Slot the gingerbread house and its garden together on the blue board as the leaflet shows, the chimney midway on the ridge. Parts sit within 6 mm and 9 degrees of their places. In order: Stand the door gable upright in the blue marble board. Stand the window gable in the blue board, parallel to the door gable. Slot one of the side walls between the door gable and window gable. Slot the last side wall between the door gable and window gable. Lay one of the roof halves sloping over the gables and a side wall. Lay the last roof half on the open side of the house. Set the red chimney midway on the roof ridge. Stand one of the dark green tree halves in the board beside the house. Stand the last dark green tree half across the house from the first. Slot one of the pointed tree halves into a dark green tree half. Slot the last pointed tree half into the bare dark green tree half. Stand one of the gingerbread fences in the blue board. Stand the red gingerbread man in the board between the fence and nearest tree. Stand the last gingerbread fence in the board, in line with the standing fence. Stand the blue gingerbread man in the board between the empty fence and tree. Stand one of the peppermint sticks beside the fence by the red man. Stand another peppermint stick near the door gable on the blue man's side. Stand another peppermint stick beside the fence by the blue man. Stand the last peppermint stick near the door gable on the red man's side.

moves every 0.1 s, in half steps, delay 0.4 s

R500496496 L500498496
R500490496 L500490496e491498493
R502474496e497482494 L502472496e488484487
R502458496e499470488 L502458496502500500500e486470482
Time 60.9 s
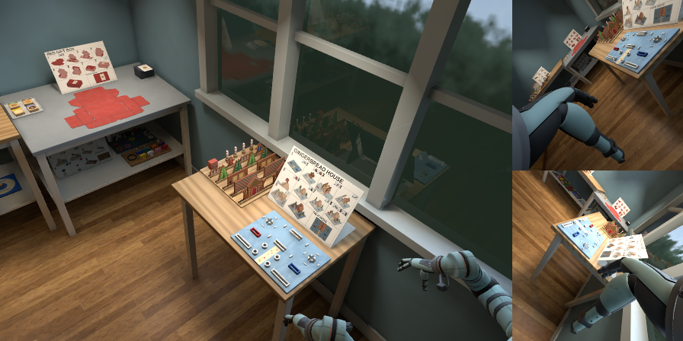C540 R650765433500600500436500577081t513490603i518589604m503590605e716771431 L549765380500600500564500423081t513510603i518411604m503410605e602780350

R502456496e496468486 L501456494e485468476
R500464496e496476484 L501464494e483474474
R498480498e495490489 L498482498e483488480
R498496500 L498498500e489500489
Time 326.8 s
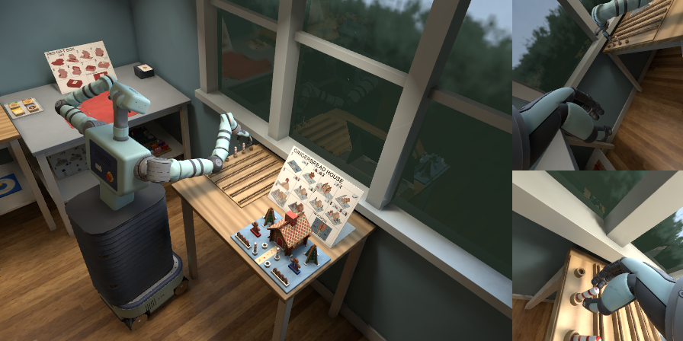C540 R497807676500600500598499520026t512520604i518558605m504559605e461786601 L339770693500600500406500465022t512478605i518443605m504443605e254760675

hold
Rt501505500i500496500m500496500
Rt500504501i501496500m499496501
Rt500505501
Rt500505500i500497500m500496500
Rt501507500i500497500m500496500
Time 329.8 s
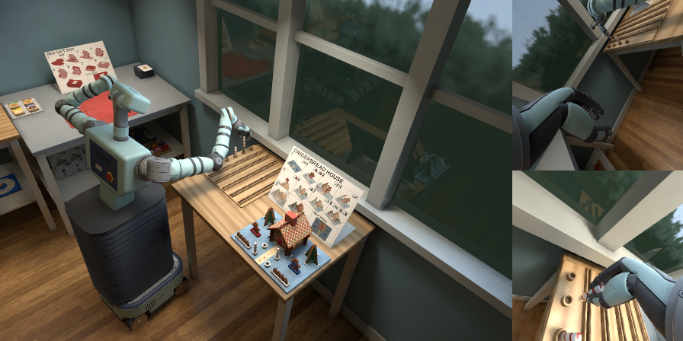C540 R497795674500600501598499521007t510529605i517549606m504548605e461783602 L339770693500600500406500465022t512478605i518443605m504443605e254760675

R518466397t503510497m499498500e556486415
R517468395498500498500t502510497m499497499e583444369
R517476389m500495498e571434358
R515480389498502502500e546438367
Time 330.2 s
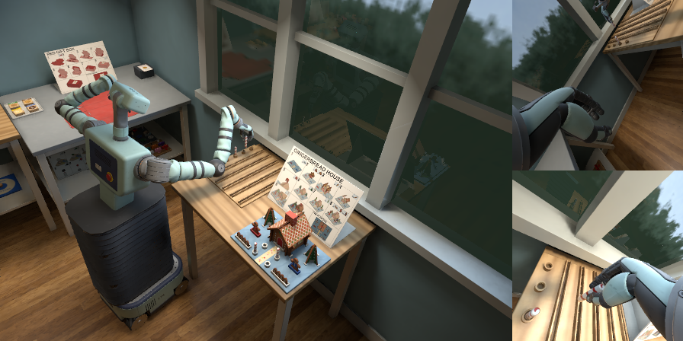C540 R500784656500600502598499521007t511530605i517549606m504549606e465786595 L339770693500600500406500465022t512478605i518443605m504443605e254760675

R515482391e529442372
R517482395e513444374
R517484395500500500500e498456381
R517486393e487476393
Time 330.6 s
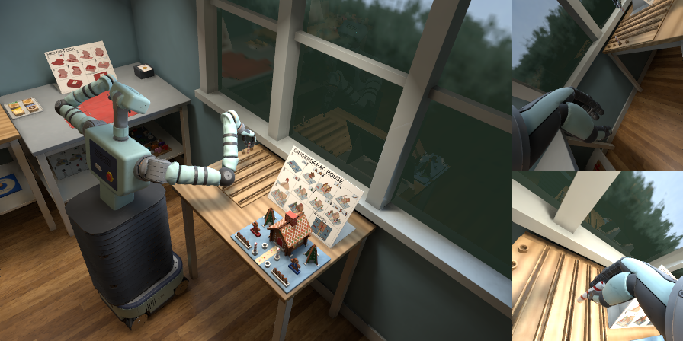C540 R504778634502600501598498521005t512533604i517552606m502549606e478779571 L340769693500600500406500465022t512478605i518443605m504443605e254760675

R517488393e478492404
R517490393498500500500e473502413
R517490393498502498500e470514423
R515496395e468532433
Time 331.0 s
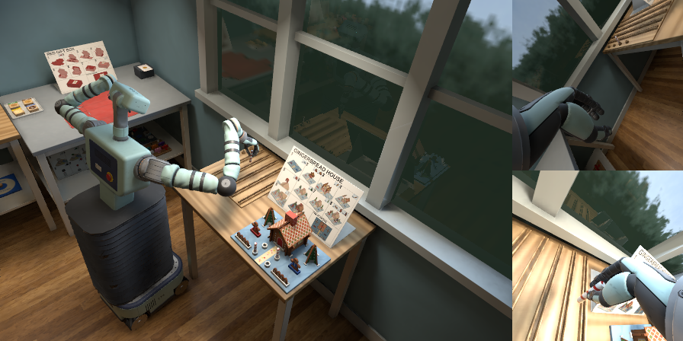C540 R508775611503600501598497520005t512533604i517552606m503549606e481768543 L340769693500600500406500465022t512478605i518443605m504443605e254760675

R517494395e467542446
R517496393e469550457
R517500391498502498500e467552462
R517502393e465538460
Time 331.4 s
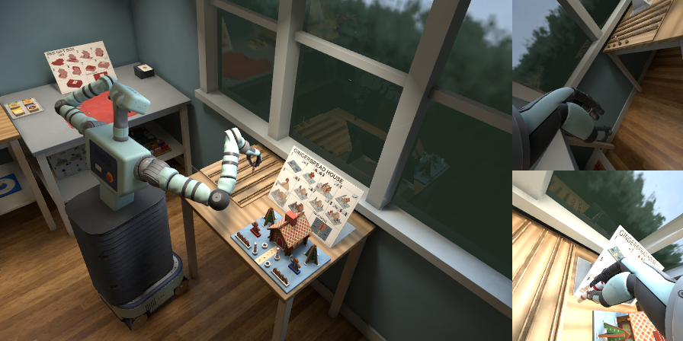C540 R511773588503600501598497520005t512533604i517552606m503549606e475769523 L340770693500600500406500465022t512478605i518443605m504443605e254760675

R517502393e465534464
R517504391e466532470
R517506391498500498500e466530472
R517508393498502498500e474532483
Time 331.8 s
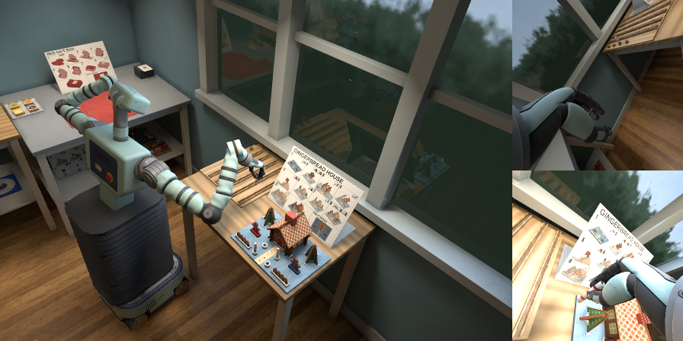C540 R515773565504600501598496520005t512533604i517552606m503549606e468780512 L340769693500600500406500465022t512478605i518443605m504443605e254760675

R517512395e476528487
R517512395e476520485
R515514393498502498500
R515518391
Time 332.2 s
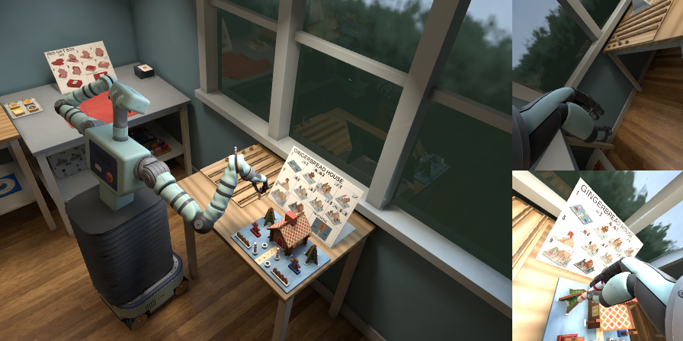C540 R519774542505600501598495520005t512533604i517552606m503549606e460787505 L340769693500600500406500465022t512478605i518443605m504443605e254760675

R515522393
R515526395e504516516
R516530397
R516538401
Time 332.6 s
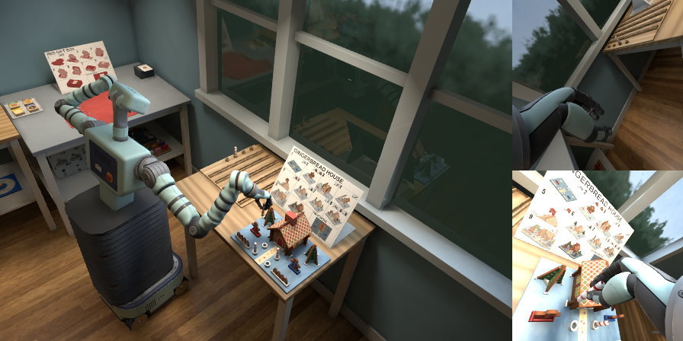C540 R523777519506600501598494519005t512533604i517552606m503549606e456792503 L340769693500600500406500465022t512478605i518443605m504443605e254760675

R515546406498500498500
R510554420
R508560437
R503560461
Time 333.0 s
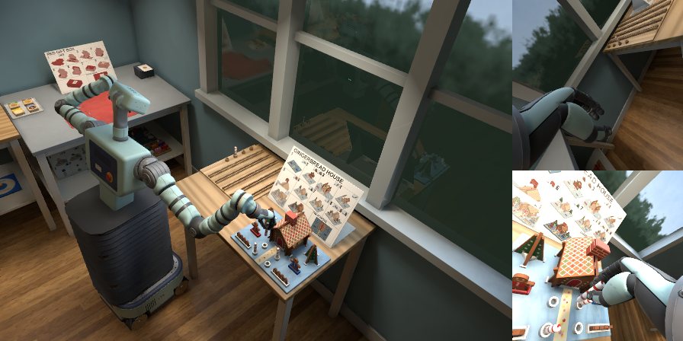C540 R526783497506600501598494519005t512533604i517552606m503549606e456794505 L340769693500600500406500465022t512478605i518443605m504443605e254760675

R500552484
R500530496
R498510500
hold
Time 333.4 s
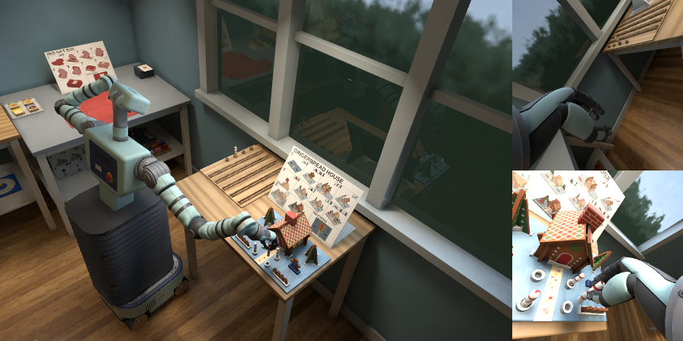C540 R529794481507600500598493520005t512533604i517552606m503549606e455795505 L340769693500600500406500465022t512478605i518443605m504443605e254760675

hold
hold
hold
R496498500
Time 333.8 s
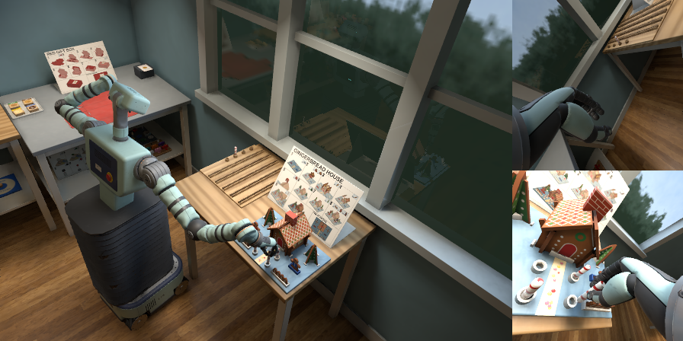C540 R529800480507600500598494520005t512533604i517552606m503549606e454798505 L340769693500600500406500465022t512478605i518443605m504443605e254760675

hold
R496496500
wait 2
R498504496512502497500
R497510494521502493500
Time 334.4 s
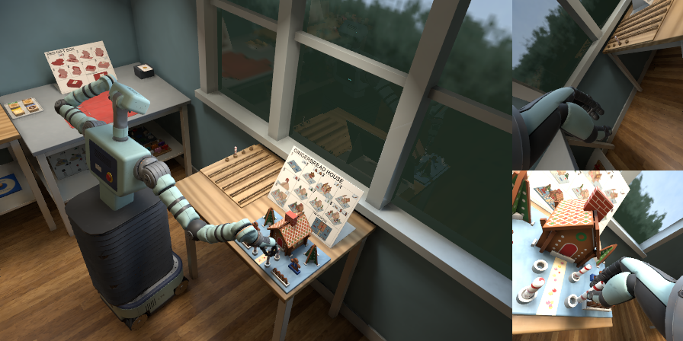C540 R529800480507600500598494520005t512533604i517552606m503549606e454798505 L340769693500600500406500465022t512478605i518443605m504443605e254760675

R496512497517500494500
R496510498
R498514498502500498500e501510510
R498520500
R498522500
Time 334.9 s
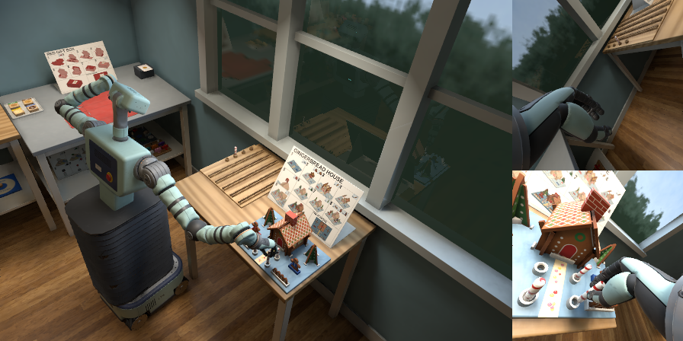C540 R529802480509599508598490518005t512533604i517552606m503549606e453799505 L340769693500600500406500465022t512478605i518443605m504443605e254760675

R498520498
R498510498
R498502498
hold
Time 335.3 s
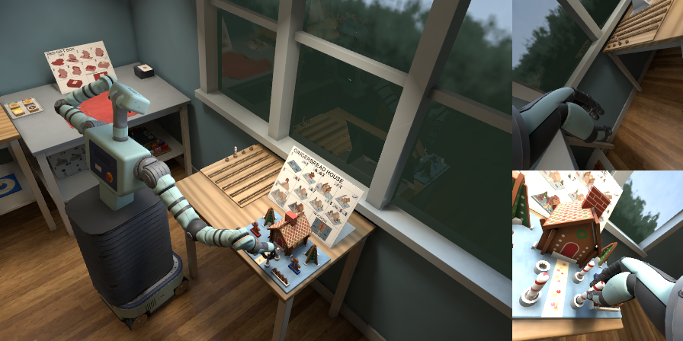C540 R529806480511599511598487518005t512533604i517552606m503549606e453802507 L340769693500600500406500465022t512478605i518443605m504443605e254759675

hold
Rt499499500i500497499m501499500
Rt500499500i500499500m501500500
Ri500501500m500501500
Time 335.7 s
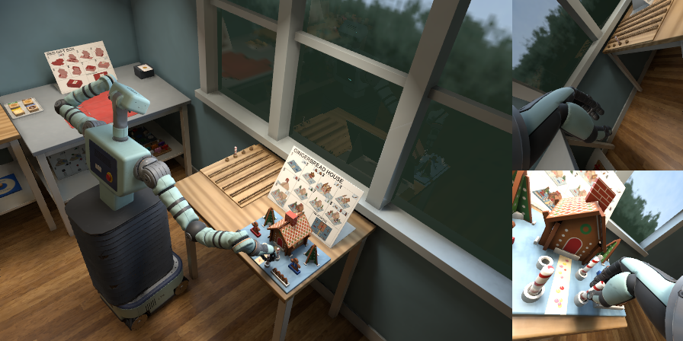C540 R528809480511599511598487518005t512533604i517552606m503549606e452803508 L340769693500600500406500465022t512478605i518443605m504443605e254759675

R498494500i500502500m499501500
R500472498t500499500i500502500m499502500
R500446496t500498500i500503500m500503500
R497422506t500494500i500505500m500506500
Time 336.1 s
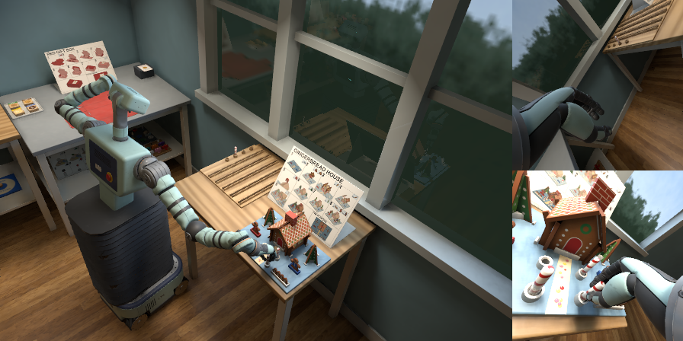C540 R528809480511599511598488518007t512531605i517552606m503549606e452803508 L340769693500600500406500465022t512478605i518443605m504443605e254759675

R493412523t500490500i500506499m500508500e517468494
R486422554m501506500
R482438581i500502499
R480454597i501500500
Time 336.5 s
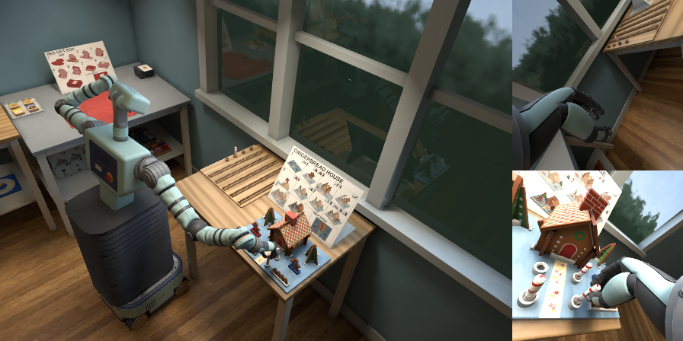C540 R529801480510599511598488518011t512530605i517555606m503552606e453800506 L340769693499600500406500465022t512478605i518443605m504443605e254759675

R478466601502498502500
R476474604500498502500e494512501
R477480606e496508500
R477486608502498504500e496500497
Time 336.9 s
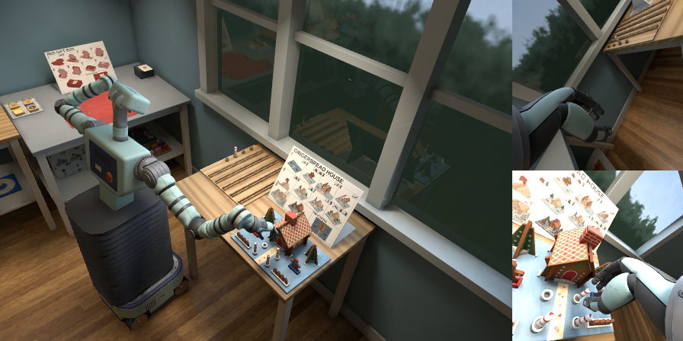C540 R526786493511599510598487517025t512521605i517559605m503558606e455797506 L340769693499600500406499465022t512478605i518443605m504443605e254759675

R477488608500498504500e499492494
R475490608e503488496
R475492606500500502500e509482495
R475492608e516474498
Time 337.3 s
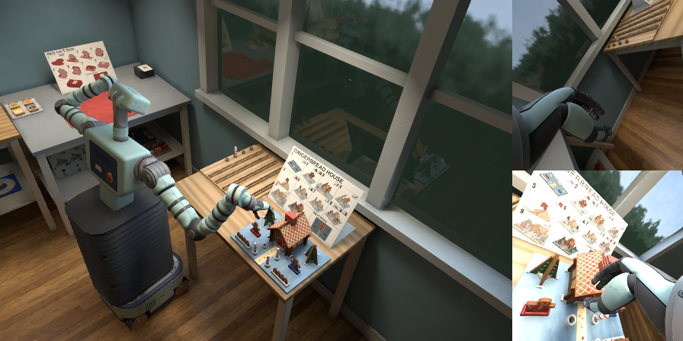C540 R522782513510599509598488518026t512521605i518559606m504558606e454800506 L340769693499600500406499465022t512478605i518443605m504443605e254760675

R475496608500498504500e522468501
R475496606e527460505
R475498606500498502500e531454510
R473498608500498502500e536446518
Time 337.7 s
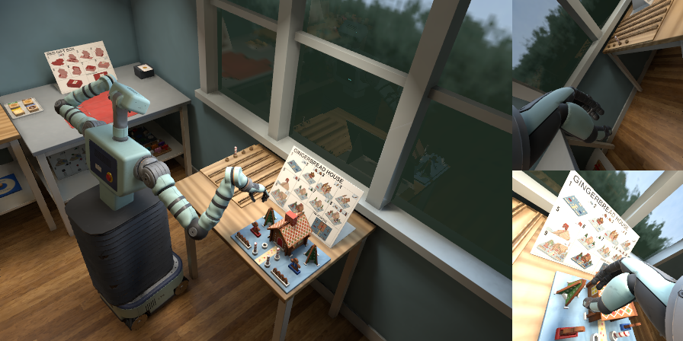C540 R517780540508599507598491518026t512521605i518559606m504558606e454797505 L340769693499600500406499465022t512478605i518443605m504443605e254760675

R473500608e539440523
R473500608500498502500e542432533
R473502608500498504500e543428541
R473502606500500504500e542426551
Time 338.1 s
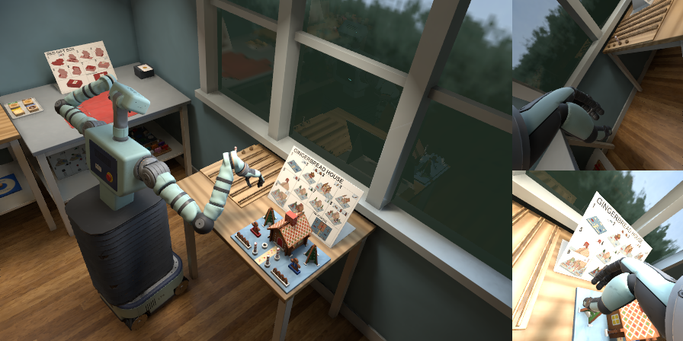C540 R512780563506600506598493519026t512521605i518559606m504558606e460788506 L340769693499600500406500465022t512478605i518443605m504443605e254760675

R472504604e543442569
R472504604500500502500e543472585
R472506604e539500604
R473506606500498504500e534516611
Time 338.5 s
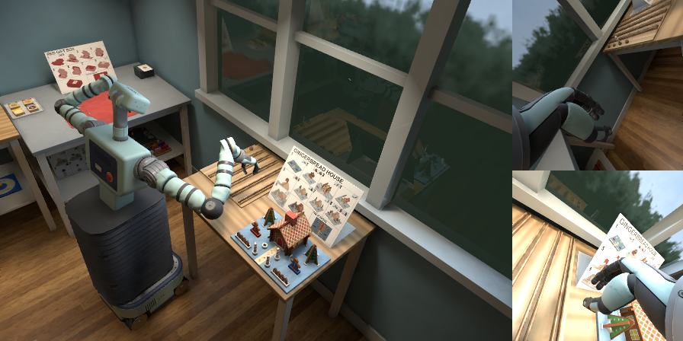C540 R506781587505600504598495519026t512521605i518559606m504558606e469772512 L340769693499600500406500465022t512478605i518443605m504443605e254759675

R471508606e524520616
R469510607500498502500e514518617
R469508607e504516616
R469514607500498502500
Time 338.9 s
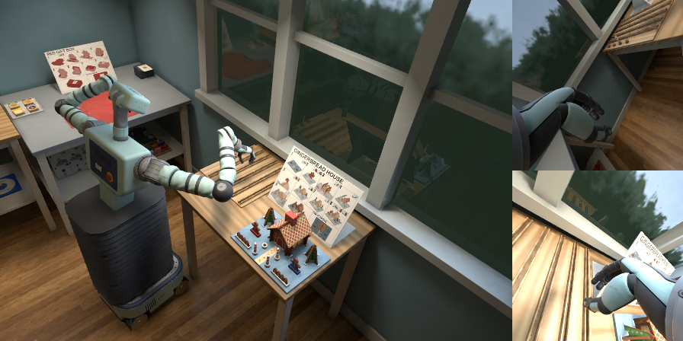C540 R502782607504600503598496518026t512521605i518559606m504558606e478764530 L340769693499600500406500465022t512478605i518443605m504443605e254759675

R468516605
R468518605
R470520602500500500500e469524607
R471526594
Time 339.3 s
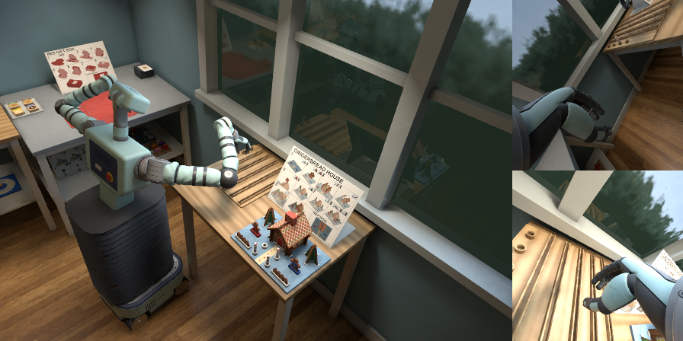C540 R495786633501600501598499519026t512521605i518559606m504558606e482767555 L340769693499600500406500465022t512478605i518443605m504443605e254760675

R474532582500498502500
R481536557
R487536530
R495524509
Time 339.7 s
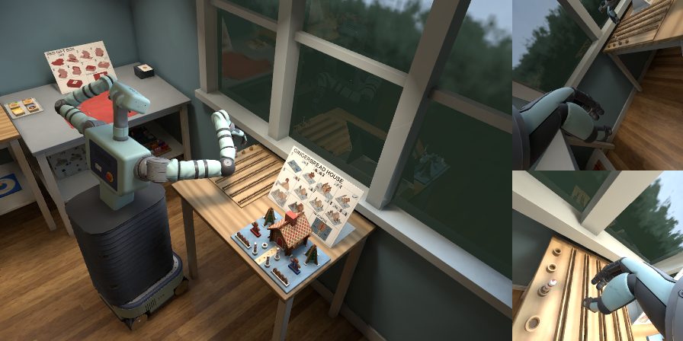C540 R489790655500600500598500519026t512521605i518559606m504558606e478770578 L339769693500600500406500465022t512478605i518443605m504443605e254760675

hold
R500498498
hold
R500500498
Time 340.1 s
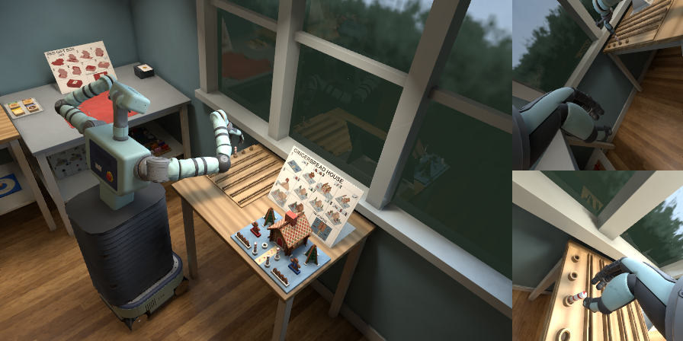C540 R485798666499600500598501520026t512521605i518559606m504558606e472775590 L339770693500600500406500465022t512478605i518443605m504443605e254760675

R500516498
R500532498
R500538498500500498500
R500534498
R500518498
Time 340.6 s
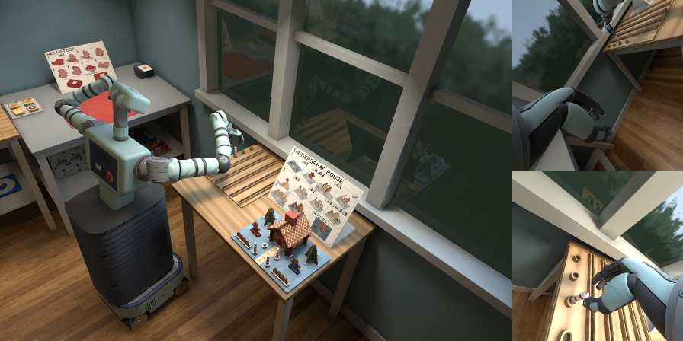C540 R485799667500600500598500520026t512521605i518559606m504558606e472776590 L339770693500600500406500465022t512478605i518443605m504443605e254760675

R500502496502500500500
hold
hold
R500498498
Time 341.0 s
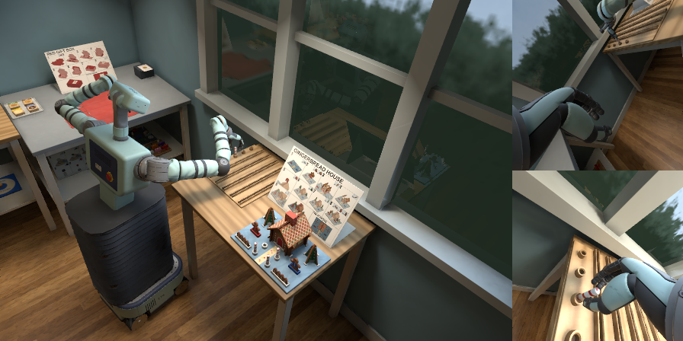C540 R485807667500600500598500520026t512521605i518559606m504558606e471780589 L339769693500600500406500465022t512478605i518443605m504443605e254760675

hold
Rt500505501i500497501m500496501
hold
Rt501506500i500497500
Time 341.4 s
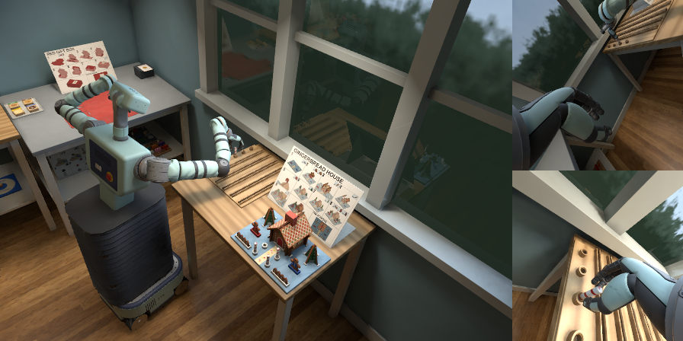C540 R485808667501600501598499520026t512521605i518559606m504558606e471780589 L339769693500600500406500465022t512478605i518443605m504443605e254760675

Rt501508499i500496499m500495499
Rt501507499i500495500m500494499
hold
Ri500496500m500496499
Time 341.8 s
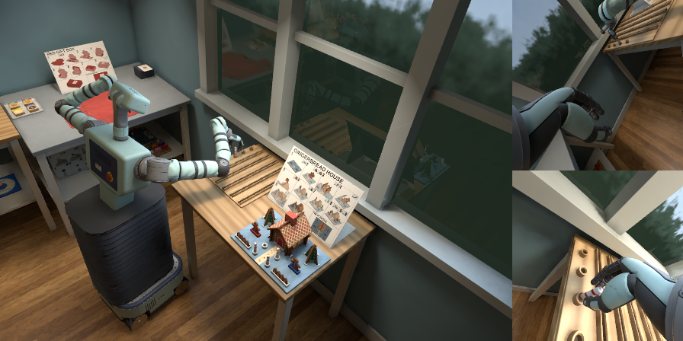C540 R485808667500600501598499520021t512523605i518557607m504556607e471780589 L339770693500600500406500465022t512478605i518443605m504443605e254760675

Rt500503500i500495499m500495499
Rt500505499m500494498
Rt500506498m500493497
Rt499507498
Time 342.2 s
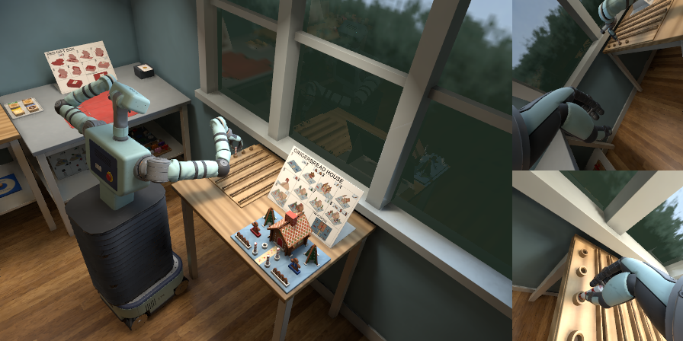C540 R485808667500600501598499520009t513530605i518553607m504551606e471780589 L339770693500600500406500465022t512478605i518443605m504443605e254760675

Ri499498499
Rt498507498m500494497
hold
R500496496
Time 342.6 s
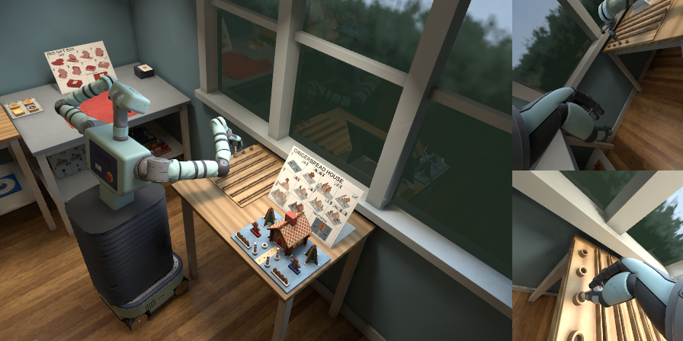C540 R485808667500600501598499520005t514531605i518549606m503548606e471780589 L339769693500600500406500465022t512478605i518443605m504443605e254760675

R501496494
hold
hold
hold
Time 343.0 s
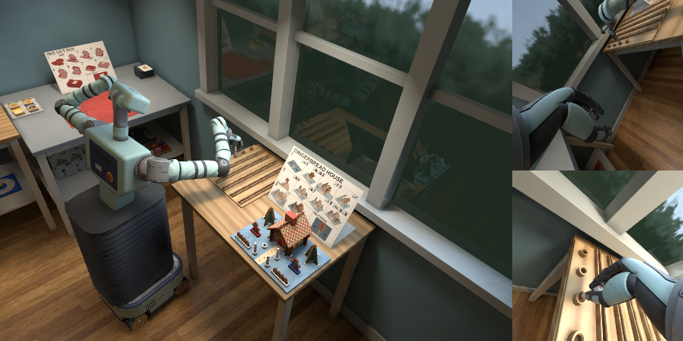C540 R485808667500600501598499520004t514531605i517548605m503548605e471780589 L339769693500600500406500465022t512478605i518443605m504443605e254760675

R500484498
R500470498
R500462496
R500462496
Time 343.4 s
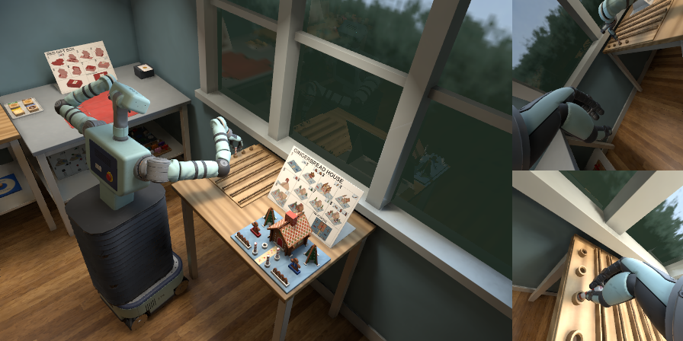C540 R486808666500600501598499520004t513531605i517548605m502548605e471780588 L339769693500600500406500465022t512478605i518443605m504443605e254760675

R500476496
R500490498
hold
hold
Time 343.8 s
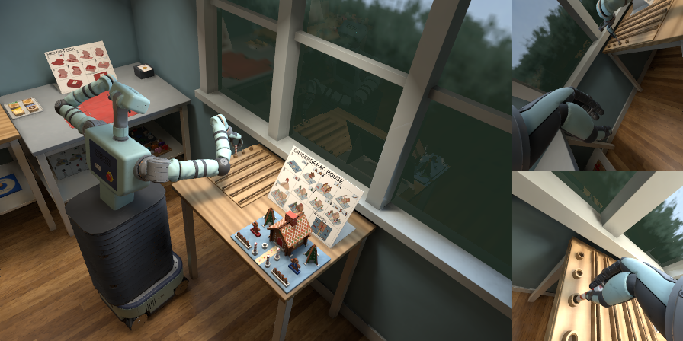C540 R486803667501600501598499520004t513531605i517548605m502548605e472778589 L339769693500600500406500465022t512478605i518443605m504443605e254760675

R501474490
R504450479
R509436459500504500500
R515430440500508500500e529446458
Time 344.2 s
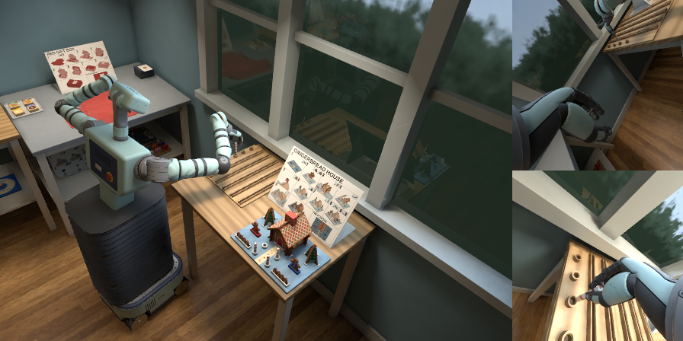C540 R486800667500600501598499520004t513531605i517548605m502548605e472776589 L339770693500600500406500465022t512478605i518443605m504443605e254760675

R519436423500512500500e535420439
R521442411500516502500e533404419
R524448402500518502500e523414411
R526454400500520502500e513434412
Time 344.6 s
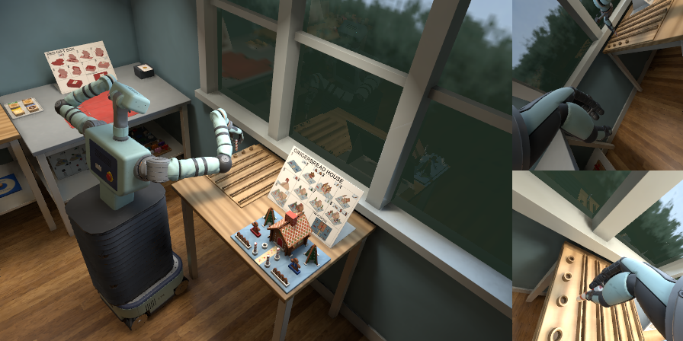C540 R487792662501600501598499519004t513531605i517548605m502548605e474772587 L339770693500600500406500465022t512478605i518443605m504443605e254760675

R526460400498522502500e504436415
R526464398498522502500
R526468396500522500500
R526470396500524500500
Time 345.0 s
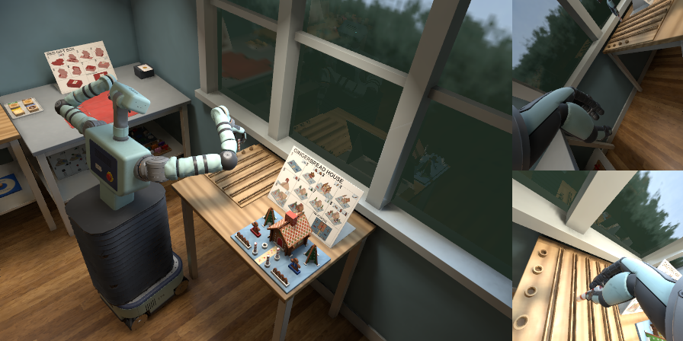C540 R491780645501600501600499508004t513531605i517548605m502548605e481754570 L339769693500600500406500465022t512478605i518443605m504443605e254760675

R526472396498524502500
R528476396498524502500
R528478396500524500500
R526480396500524500500
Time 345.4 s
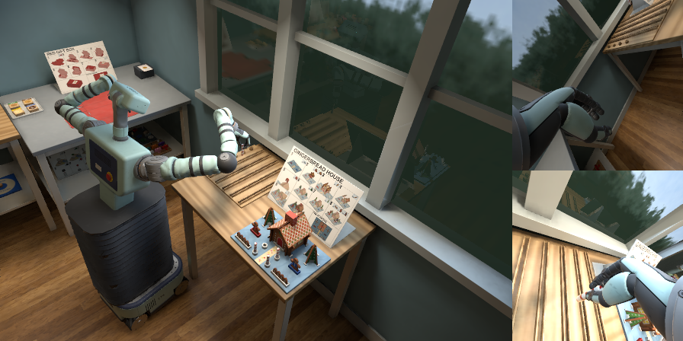C540 R497772623501600502600499492004t513531605i517548605m502548605e481742550 L339769693500600500406500465022t512478605i518443605m504443605e254760675

R526484396500524500500
R526486396500526500500
R526488396498526500500
R526492396498524500500
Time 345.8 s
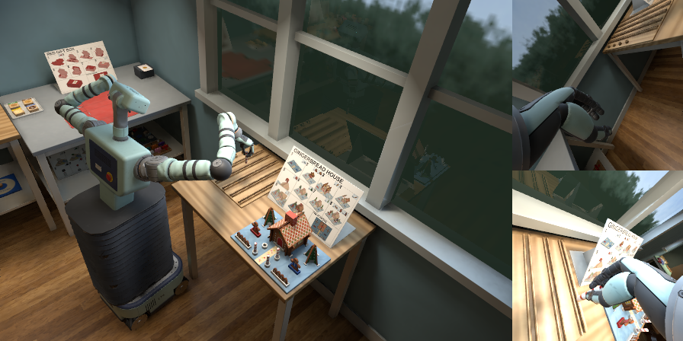C540 R503767601501600502597500475004t513531605i517548605m502548605e475737532 L340769693500600500406500465022t512478605i518443605m504443605e254760675

R526494396500522500500
R525496394500522500500
R526500396500522500500
R526504396500522498500
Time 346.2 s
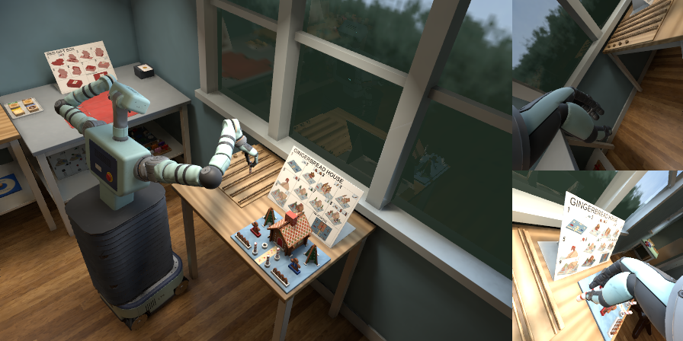C540 R508765578501600502590500457004t513531605i517548605m502548605e467734516 L340769693500600500406500465022t512478605i518443605m504443605e254760675

R526508398500522498500
R526514398498520498500
R524520400498518500500
R524524400500518500500
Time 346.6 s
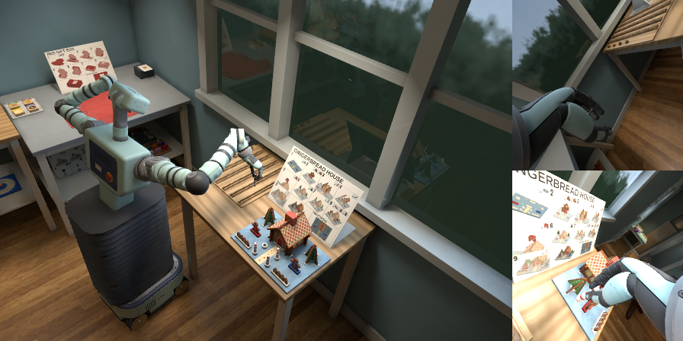C540 R514765555501600502582501442004t513531605i517548605m502548605e455731504 L340769693500600500406500465022t512478605i518443605m504443605e254760675

R522534403500514498500e476508481
R521544409500510498500e482512484
R520558417500506498500e488512487
R517568427e493510491
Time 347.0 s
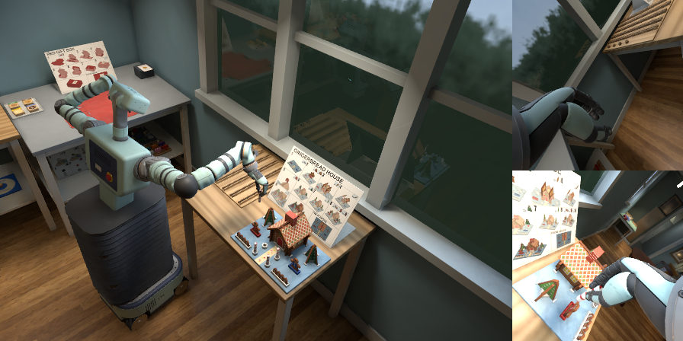C540 R520768533501600502572500431004t513531605i517548605m502548605e447729498 L340769693500600500406500465022t512478605i518443605m504443605e254759675

R512576448e502510496
R508578467500500500500e508510501
R504566483
R499550494
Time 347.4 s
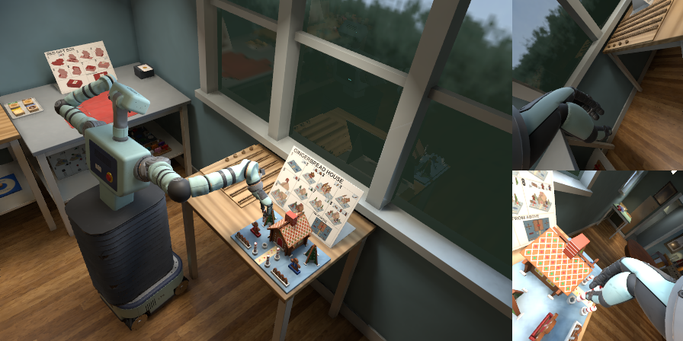C540 R525779513502600502566500425004t513531605i517548605m502548605e442731494 L340769693500600500406500465022t512478605i518443605m504443605e254760675

R498526498
hold
hold
hold
